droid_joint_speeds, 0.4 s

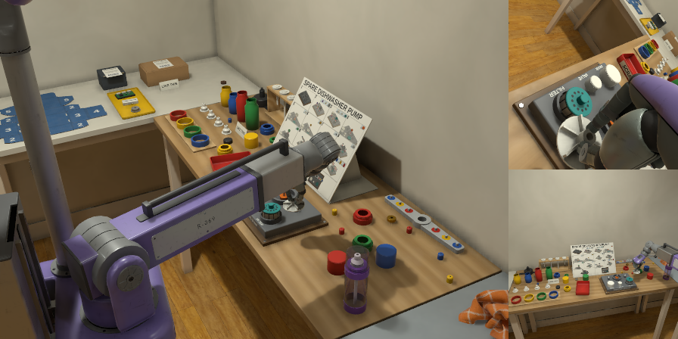R joints -22 92 114 37 -90 -96, 556 322 980, 9 3 -100, -44 90 -1, 0, tips 15 37 122, 16 63 122, 7 32 71, -8 28 65, -17 31 57. Torso joints 662. Base. Camera 101 -940 1856, 23 84 -50, 96 -29 -5

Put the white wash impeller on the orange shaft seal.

[-0.32, -0.05, 0.142, -0.02, 0.30, 0.48, 1.00, 0.000, 0.000, 0.000, 0.000, 0.000, 0.000, 0.000, 0.002, -0.003, 0.000, 0.003, -0.002, 0.000, 0.000, 0.000, 0.000, 0.000, 0.000, 0.000]
